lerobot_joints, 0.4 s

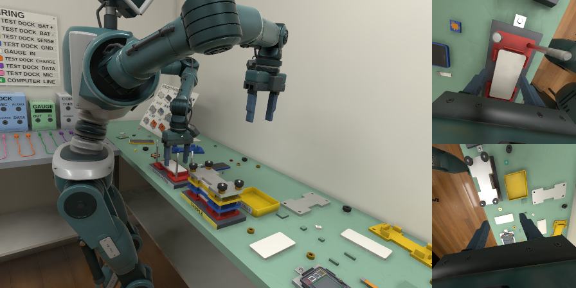R joints 136 63 -123 111 -69 91 -63, 401 -309 1132, 0 1 -100, 97 25 1, 65. L joints 91 10 -118 122 76 -66 -140, 263 11 882, 0 -1 -100, -96 -27 1, 70. Torso joints 444. Base. Camera -4 -953 1269, 39 88 -29, 92 -37 11
{"right_j1.pos": 136.2, "right_j2.pos": 63.0, "right_j3.pos": -123.4, "right_j4.pos": 110.7, "right_j5.pos": -68.6, "right_j6.pos": 91.3, "right_j7.pos": -62.7, "right_grip.pos": 59, "left_j1.pos": 91.3, "left_j2.pos": 10.4, "left_j3.pos": -118.1, "left_j4.pos": 121.9, "left_j5.pos": 75.6, "left_j6.pos": -65.5, "left_j7.pos": -139.9, "left_grip.pos": 64, "t1.pos": 444.0, "forward.pos": 0.0, "left.pos": 0.0, "turn_left.pos": 0.0}

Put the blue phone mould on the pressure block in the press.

{"right_j1.pos": 136.2, "right_j2.pos": 63.0, "right_j3.pos": -123.4, "right_j4.pos": 110.8, "right_j5.pos": -68.6, "right_j6.pos": 91.3, "right_j7.pos": -62.7, "right_grip.pos": 59, "left_j1.pos": 94.0, "left_j2.pos": 25.1, "left_j3.pos": -119.8, "left_j4.pos": 120.2, "left_j5.pos": 78.4, "left_j6.pos": -63.7, "left_j7.pos": -144.4, "left_grip.pos": 61, "t1.pos": 443.9, "forward.pos": 0.0, "left.pos": 0.0, "turn_left.pos": 0.0}
